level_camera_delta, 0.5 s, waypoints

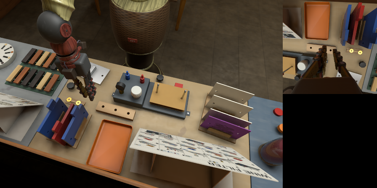R -197 577 335, 8 99 -14, -99 10 13, 19. Base. Camera 785, 1 87 50, 100 -2 0

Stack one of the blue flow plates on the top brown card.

R433511455516516508500 B500500500
